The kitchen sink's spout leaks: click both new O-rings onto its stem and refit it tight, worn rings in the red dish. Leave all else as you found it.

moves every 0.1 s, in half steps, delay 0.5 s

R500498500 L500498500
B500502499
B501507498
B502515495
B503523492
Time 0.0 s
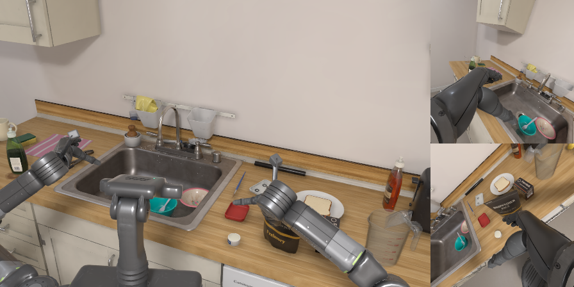C526 R530655477441553561581544539096t515488623i521606624m504606625r487607622l472604602e593652393 L401640523545553572571528435096t515512623i521394624m504394625r487393622l472396602e337670455

B505530490
B506536488
B507543486
B507549483
R497498500 L497500500 B508554481
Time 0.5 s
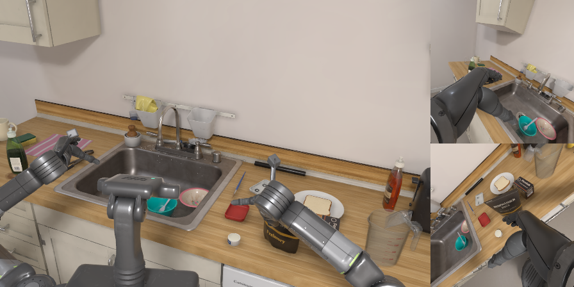C526 R528655477442553562581544538096t515488623i521606624m504606625r487607622l472604602e590652393 L400640524546553571570528434096t515512623i521394624m504394625r487393622l472396602e334670457

B509557480
B510561480
B511565478
B511568477
B511569476
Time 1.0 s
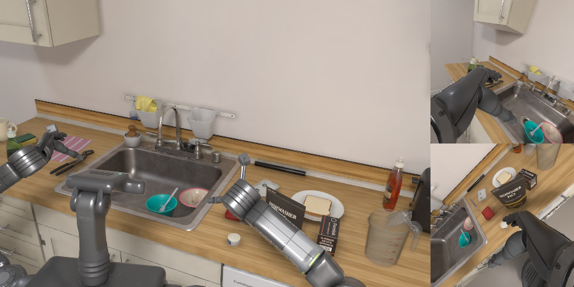C526 R510655478445553565583544534096t515488623i521606624m504606625r487607622l472604602e569652391 L384640532550553569566528431096t515512623i521394624m504394625r487393622l472396602e317670467

B511570476
B511570476
B511570476
B511569477
B511565478
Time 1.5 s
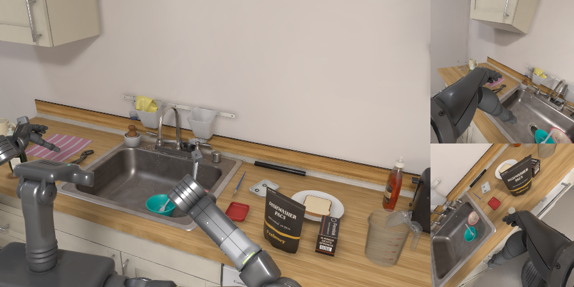C526 R486655481450553569585544528096t515488623i521606624m504606625r487607622l472604602e536652390 L364640544555553565561528426096t515512623i521394624m504394625r487393622l472396602e291670486

B510562479
B510559480
B509554482
B508549483
B507544485
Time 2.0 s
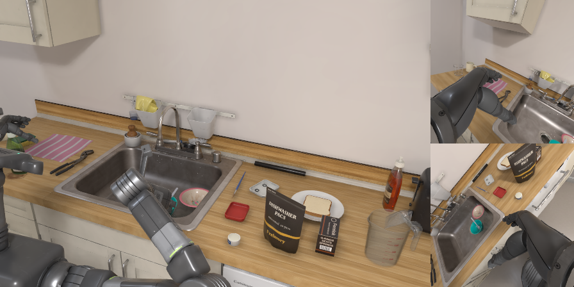C526 R456655487457553573588544520096t515488623i521606624m504606625r487607622l472604602e499652392 L340640561560553560554528421096t515512623i521394624m504394625r487393622l472396602e263670509

B505537487
B504530490
B503523492
B503516495
B501508497
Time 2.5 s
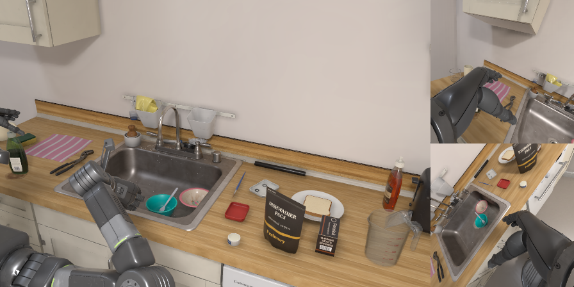C526 R431655495463553576589544513096t515488623i521606624m504606625r487607622l472604602e468652396 L321640577565553555548528417096t515512623i521394624m504394625r487393622l472396602e242670530

hold
hold
hold
hold
hold
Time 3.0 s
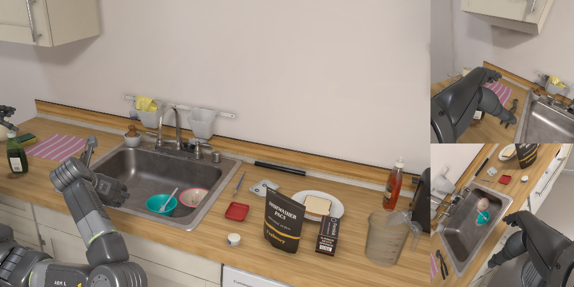C526 R421655498465553577589544511096t515488623i521606624m504606625r487607622l472604602e454653399 L314640584566553553545528415096t515512623i521394624m504394625r487393622l472396602e232670541

hold
Re510510513
Re517518523
Re519520526
Re515516524
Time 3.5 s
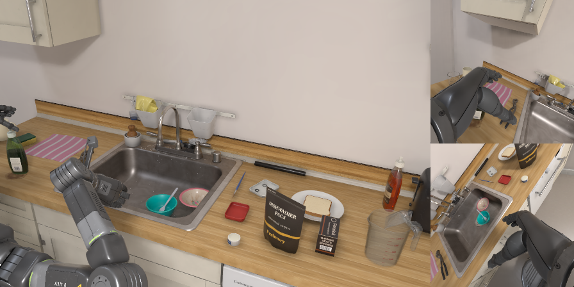C526 R422655498465553577589544511096t515488623i521606624m504606625r487607622l472604602e453652399 L315640584566553553545528415096t515512623i521394624m504394625r487393622l472396602e232670541

Re514516523
Re512516521
Re510512519
Re508510517
Re508510517
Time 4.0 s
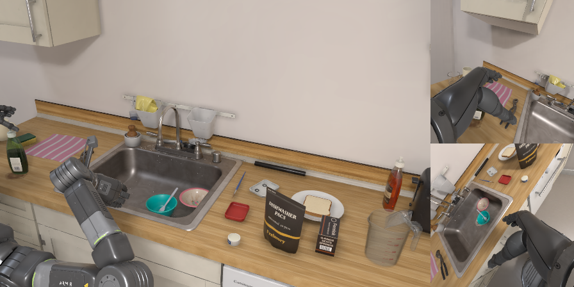C526 R421655498465553577589544510096t515488623i521606624m504606625r487607622l472604602e456655402 L315640584566553553545528415096t515512623i521394624m504394625r487393622l472396602e231670541

Re510512519
hold
Re505508514
Re507510516
hold
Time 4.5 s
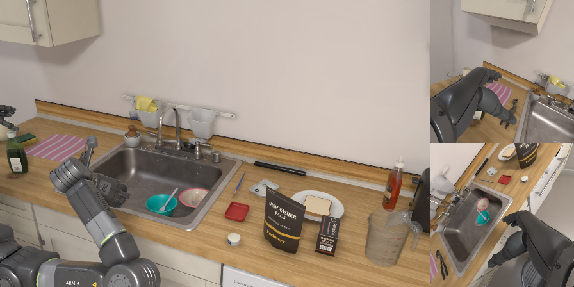C526 R421655498465553577589544510096t515488623i521606624m504606625r487607622l472604602e459659408 L315640584566553553545528415096t515512623i521394624m504394625r487393622l472396602e231670541

Re505508514
Re507510518
Re507510518
Re507510516
Re507510518
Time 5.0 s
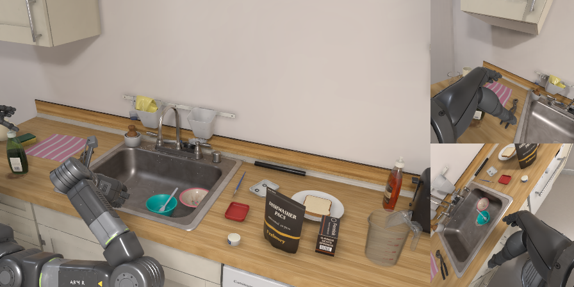C526 R421655498465553577589544510096t515488623i521606624m504606625r487607622l472604602e461661412 L315640584566553553545528415096t515512623i521394624m504394625r487393622l472396602e231670541

Re505510520
Re505510520
Re507512521
hold
hold
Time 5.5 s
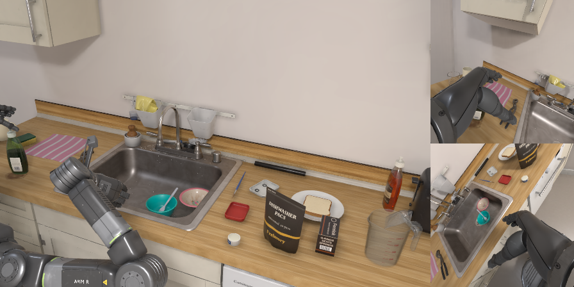C526 R421655498465553577589544511096t515488623i521606624m504606625r487607622l472604602e462663416 L315640584566553553545528415096t515512623i521394624m504394625r487393622l472396602e231670541

hold
R504492496507502504500 L503498494501504504500
R514482492515504510500 L507500490501508510500
R530468482532506519500 L513500482504518521500
R543454472545510526500 L519500476507524530500
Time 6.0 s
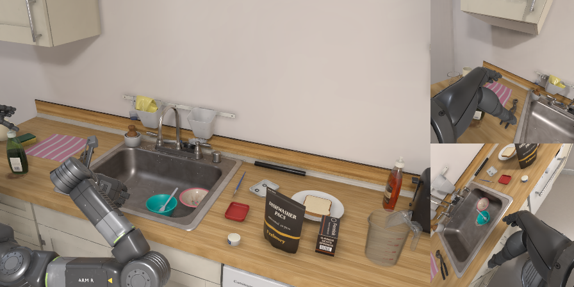C526 R421655498465553577589544510096t515488623i521606624m504606625r487607622l472604602e464666420 L315640584566553553545528415096t515512623i521394624m504394625r487393622l472396602e231670541

R554440455556514529500e460572388 L523500469509530535500e503496500
R561432446562514529500e450584395 L524500465511534540500e501490499
R569442441563514530500 L523502464512538541500e500488497
R573458446560512533500 L523498464515538538500e501488499
R581490460555508542500 L522502462518540538500e499494499
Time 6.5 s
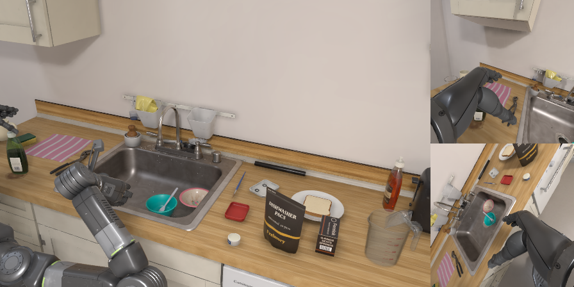C526 R426650496463536586585550515096t515488623i521606624m504606625r487607622l472604602e462670412 L317641582565559548534534412096t515512623i521394624m504394625r487393622l472396602e231669541

R588518478549500550500 L520500463519540537500
R586548500546492559500 L517496463521540536500
R578568516545484563500 L516498465522538534500
R560578536545478563500 L513496468522536529500
R539576554542474560500 L512494472521532524500
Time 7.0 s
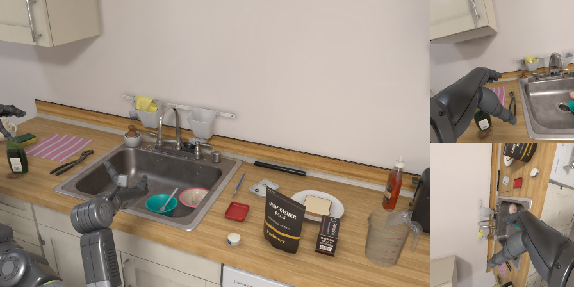C526 R441635484471483594574559533096t515488623i521606624m504606625r487607622l472604602e449691386 L322642573556574538496548412096t515512623i521394624m504394625r487393622l472396602e232667541

R510566576538468556500 L506496480514522517500
R483552595535462550500 L503496489510514510500
R455530603531458537500 L500500497504508504500
R434508604527456527500
R415486599521454519500
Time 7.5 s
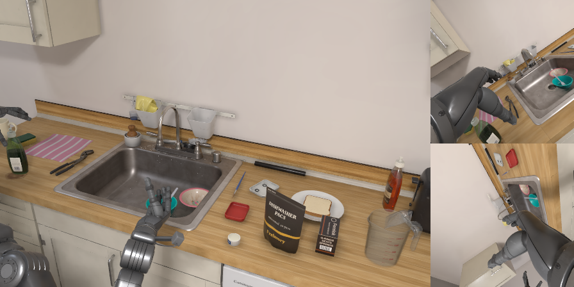C526 R463646484486434574534567566096t515488623i521606624m504606625r487607622l472604602e435711379 L326642563543583536451555432096t515512623i521394624m504394625r487393622l472396602e233665541

R406472589518456510500
R400462578516458504500 L499498499
R395458567513460499500
R392454555511462494500
R389450547510464490500
